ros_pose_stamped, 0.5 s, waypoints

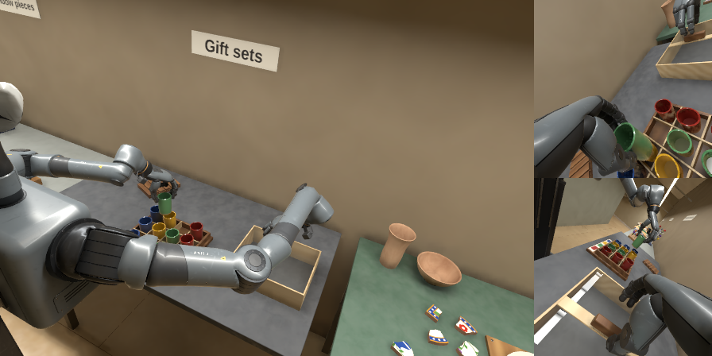R 569 -429 972, 0 5 -100, 1 100 5, 60, tips 16 8 123, 27 85 125, 6 85 124, -13 40 67. L 530 28 1021, 1 1 -100, -91 42 0, 42, tips 17 -17 123, 26 -76 125, 6 -75 124, -13 -41 63. Base. Camera -206 -624 1737, 80 27 -53, 39 -91 12
right_pose: {position: {x: 0.5692, y: -0.4295, z: 0.9721}, orientation: {x: 0.007, y: 1.000, z: 0.026, w: 0.002}}
right_gripper: {position: 0.0600}
right_thumb: {thumb_x: 0.0165, thumb_y: 0.0082, thumb_z: 0.1235}
right_index: {index_x: 0.0270, index_y: 0.0848, index_z: 0.1249}
right_middle: {middle_x: 0.0056, middle_y: 0.0845, middle_z: 0.1242}
right_ring: {ring_x: -0.0131, ring_y: 0.0403, ring_z: 0.0666}
left_pose: {position: {x: 0.5302, y: 0.0284, z: 1.0206}, orientation: {x: -0.537, y: 0.844, z: 0.003, w: 0.007}}
left_gripper: {position: 0.0424}
left_thumb: {thumb_x: 0.0166, thumb_y: -0.0167, thumb_z: 0.1232}
left_index: {index_x: 0.0262, index_y: -0.0763, index_z: 0.1248}
left_middle: {middle_x: 0.0056, middle_y: -0.0750, middle_z: 0.1240}
left_ring: {ring_x: -0.0132, ring_y: -0.0407, ring_z: 0.0631}
base: {forward: 0.0000, left: 0.0000, turn_left: 0.000}

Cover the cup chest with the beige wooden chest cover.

right_pose: {position: {x: 0.5684, y: -0.4353, z: 0.9620}, orientation: {x: 0.003, y: 1.000, z: 0.020, w: -0.004}}
right_gripper: {position: 0.0603}
right_thumb: {thumb_x: 0.0166, thumb_y: 0.0083, thumb_z: 0.1235}
right_index: {index_x: 0.0274, index_y: 0.0850, index_z: 0.1249}
right_middle: {middle_x: 0.0056, middle_y: 0.0847, middle_z: 0.1243}
right_ring: {ring_x: -0.0133, ring_y: 0.0398, ring_z: 0.0660}
left_pose: {position: {x: 0.5563, y: -0.0343, z: 0.9733}, orientation: {x: -0.516, y: 0.857, z: 0.002, w: 0.008}}
left_gripper: {position: 0.0268}
left_thumb: {thumb_x: 0.0176, thumb_y: -0.0233, thumb_z: 0.1226}
left_index: {index_x: 0.0262, index_y: -0.0723, index_z: 0.1238}
left_middle: {middle_x: 0.0056, middle_y: -0.0725, middle_z: 0.1231}
left_ring: {ring_x: -0.0133, ring_y: -0.0410, ring_z: 0.0586}
